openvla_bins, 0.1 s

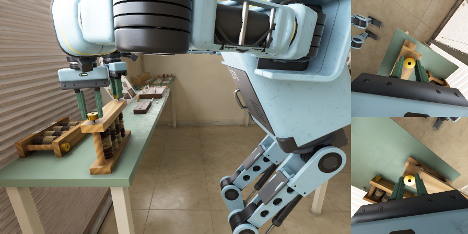R -227 -88 762, 5 94 33, 69 21 -70, 27. L -225 -9 531, 4 95 32, -97 11 -22, 29. Base. Camera 1109, -5 -95 -32

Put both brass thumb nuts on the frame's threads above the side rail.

128 131 129 128 128 128 40 128 130 129 128 128 128 41 128 128 128
